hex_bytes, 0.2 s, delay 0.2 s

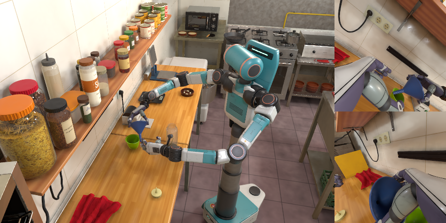R -193 1104 1457, 17 62 -77, -96 -8 -27, 93, tips 15 -14 120, 21 108 117, 4 106 122, -13 108 119, -28 100 99. L -105 1065 1259, -21 25 95, 97 -4 22, 75, tips 15 -3 122, 21 -92 122, 4 -93 123, -12 -93 120, -28 -92 103. Camera 1347, 0 57 82, 100 0 0

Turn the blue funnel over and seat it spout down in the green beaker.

7B18437B482662180106C800800800800800800800800800800800800800800800800800800800800800311800800800800800800800800800800800800800800800
